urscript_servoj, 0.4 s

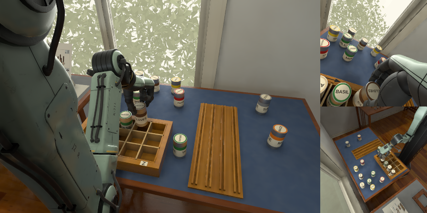R joints -23 -3 131 -18 -94 23, 489 124 152, 0 -1 -100, 99 -12 0, 42, tips 19 24 149, 31 85 150, 8 86 149, -14 51 67. Torso joints 699. Base. Camera -22 -220 622, 71 35 -61, 43 -90 -3
servoj([-0.3988, -0.0592, 2.2806, -0.3064, -1.6370, 0.4004])
rq_move(162)
set_thumb([0.019, 0.024, 0.149])
set_index([0.031, 0.085, 0.150])
set_middle([0.008, 0.086, 0.149])
set_ring([-0.014, 0.051, 0.067])
set_torso([0.699])
set_base([0.000, 0.000, 0.0000])

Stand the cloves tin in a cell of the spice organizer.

servoj([-0.3970, -0.0658, 2.2706, -0.3014, -1.6232, 0.4046])
rq_move(194)
set_thumb([0.021, 0.034, 0.147])
set_index([0.030, 0.082, 0.149])
set_middle([0.008, 0.082, 0.148])
set_base([0.000, 0.000, -0.0003])
